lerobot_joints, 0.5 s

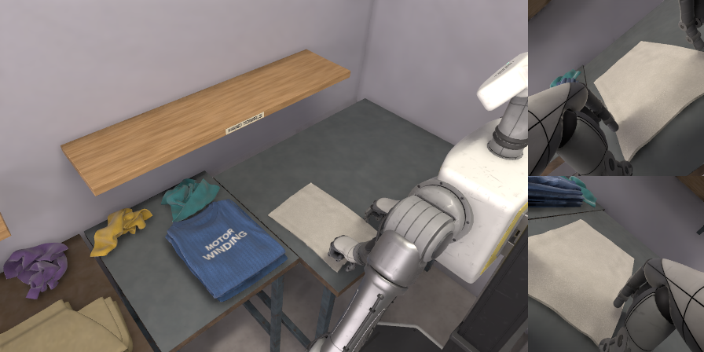R joints 24 39 -99 132 -27 -97 98, 331 -87 57, 14 1 -99, 99 6 14, 30, tips 13 18 134, 16 82 136, 7 47 80, -11 44 71. L joints -1 38 -77 133 -36 -84 77, 308 109 52, 12 -1 -99, -99 8 -12, 28, tips 14 -20 134, 16 -82 136, 6 -47 81, -11 -43 72. Torso joints 813. Base. Camera -136 809 1139, 57 -47 -67, -64 -77 0
{"right_j1.pos": 24.2, "right_j2.pos": 38.7, "right_j3.pos": -99.1, "right_j4.pos": 132.0, "right_j5.pos": -27.3, "right_j6.pos": -97.5, "right_j7.pos": 98.5, "right_grip.pos": 29, "right_thumb_x.pos": 13.2, "right_thumb_y.pos": 18.1, "right_thumb_z.pos": 134.4, "right_index_x.pos": 16.2, "right_index_y.pos": 81.6, "right_index_z.pos": 135.7, "right_middle_x.pos": 6.8, "right_middle_y.pos": 47.0, "right_middle_z.pos": 80.1, "right_ring_x.pos": -10.9, "right_ring_y.pos": 43.7, "right_ring_z.pos": 71.4, "left_j1.pos": -0.9, "left_j2.pos": 38.0, "left_j3.pos": -77.5, "left_j4.pos": 132.5, "left_j5.pos": -35.7, "left_j6.pos": -83.9, "left_j7.pos": 76.6, "left_grip.pos": 27, "left_thumb_x.pos": 13.5, "left_thumb_y.pos": -19.9, "left_thumb_z.pos": 134.1, "left_index_x.pos": 16.4, "left_index_y.pos": -81.7, "left_index_z.pos": 135.7, "left_middle_x.pos": 6.3, "left_middle_y.pos": -46.6, "left_middle_z.pos": 80.6, "left_ring_x.pos": -10.8, "left_ring_y.pos": -43.4, "left_ring_z.pos": 71.7, "t1.pos": 812.6, "forward.pos": 0.0, "left.pos": 0.0, "turn_left.pos": 0.0}

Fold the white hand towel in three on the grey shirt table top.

{"right_j1.pos": 24.0, "right_j2.pos": 38.7, "right_j3.pos": -99.2, "right_j4.pos": 132.0, "right_j5.pos": -27.5, "right_j6.pos": -97.4, "right_j7.pos": 98.5, "right_grip.pos": 28, "right_thumb_x.pos": 13.0, "right_thumb_y.pos": 18.5, "right_thumb_z.pos": 134.5, "right_index_x.pos": 16.0, "right_index_y.pos": 81.5, "right_index_z.pos": 135.7, "right_middle_x.pos": 6.4, "right_middle_y.pos": 47.1, "right_middle_z.pos": 80.3, "right_ring_x.pos": -10.9, "right_ring_y.pos": 43.9, "right_ring_z.pos": 71.4, "left_j1.pos": -0.2, "left_j2.pos": 37.7, "left_j3.pos": -77.0, "left_j4.pos": 131.8, "left_j5.pos": -36.1, "left_j6.pos": -83.0, "left_j7.pos": 76.5, "left_grip.pos": 28, "left_thumb_x.pos": 13.8, "left_thumb_y.pos": -19.8, "left_thumb_z.pos": 134.0, "left_index_x.pos": 16.5, "left_index_y.pos": -82.8, "left_index_z.pos": 135.6, "left_middle_x.pos": 6.2, "left_middle_y.pos": -46.7, "left_middle_z.pos": 80.8, "left_ring_x.pos": -10.8, "left_ring_y.pos": -42.8, "left_ring_z.pos": 71.7, "t1.pos": 812.6, "forward.pos": 0.0, "left.pos": 0.0, "turn_left.pos": 0.0}
